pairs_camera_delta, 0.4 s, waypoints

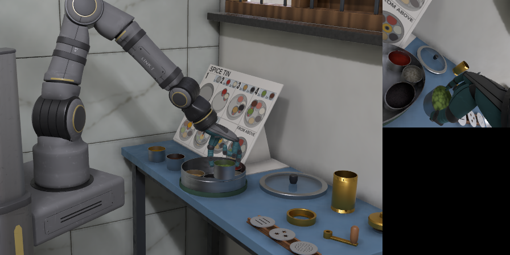R 87 91 1465, -1 96 27, 100 -1 5, 36, tips 13 5 104, 12 70 105, 5 37 54. Base. Camera 1384, 1 -96 -27

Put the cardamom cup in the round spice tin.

position x=-57 y=-40 z=+112 rotation rx=-0.1 ry=-35.4 rz=-9.7 grip=-15 thumb thumb_x=+0 thumb_y=+11 thumb_z=-1 index index_x=+1 index_y=-10 index_z=-1 middle middle_x=+0 middle_y=+1 middle_z=-1 | base forward=+0 left=+0 turn_left=+0.0
